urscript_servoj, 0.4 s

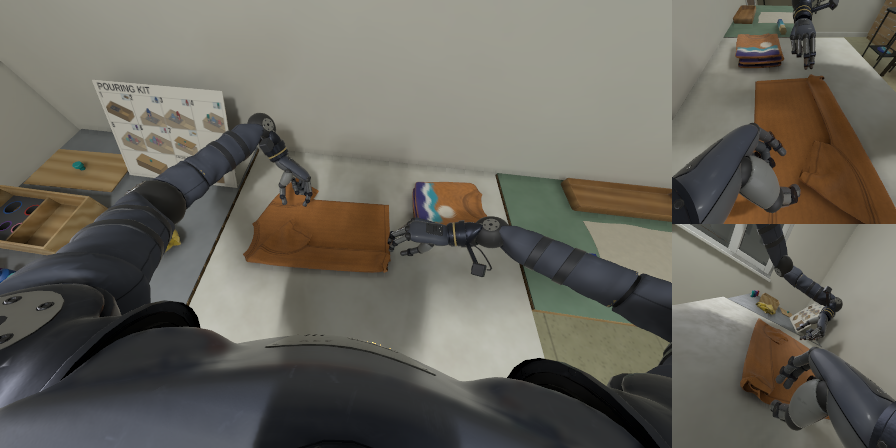R joints 42 60 -77 103 131 -37 -79, 392 -131 53, -9 42 -90, 20 90 40, 23, tips 15 28 124, 23 66 125, 6 66 125, -10 40 66, -21 39 59. L joints 54 32 -58 63 94 -92 -39, 499 191 74, -57 9 -82, -22 94 26, 29, tips 15 -16 124, 15 -77 125, 6 -44 74, -10 -40 66, -22 -39 59. Torso joints 745. Base. Head 8 60. Camera 116 9 639, 49 7 -87, 14 -99 0
servoj([0.7396, 1.0458, -1.3522, 1.7950, 2.2880, -0.6396, -1.3755]) # right
rq_move(194) # right
set_thumb([0.015, 0.028, 0.124]) # right
set_index([0.023, 0.066, 0.125]) # right
set_middle([0.006, 0.066, 0.125]) # right
set_ring([-0.010, 0.040, 0.066]) # right
set_little([-0.021, 0.039, 0.059]) # right
servoj([0.9440, 0.5570, -1.0057, 1.1024, 1.6438, -1.6126, -0.6820]) # left
rq_move(177) # left
set_thumb([0.015, -0.016, 0.124]) # left
set_index([0.015, -0.077, 0.125]) # left
set_middle([0.006, -0.044, 0.074]) # left
set_ring([-0.010, -0.040, 0.066]) # left
set_little([-0.022, -0.039, 0.059]) # left
set_torso([0.745])
set_base([0.000, 0.000, 0.0000])
set_head([0.1409, 1.0487])

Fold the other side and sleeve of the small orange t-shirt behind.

servoj([1.0544, 1.0791, -1.6579, 1.9587, 1.8422, -0.4115, -0.7529]) # right
rq_move(182) # right
set_thumb([0.015, 0.026, 0.124]) # right
set_index([0.023, 0.068, 0.125]) # right
set_middle([0.006, 0.068, 0.125]) # right
servoj([0.9447, 0.5581, -1.0053, 1.1044, 1.6445, -1.6134, -0.6807]) # left
set_middle([0.006, -0.044, 0.073]) # left
set_little([-0.021, -0.039, 0.059]) # left
set_torso([0.744])
set_base([0.000, 0.000, -0.0004])
set_head([0.1428, 1.0471])
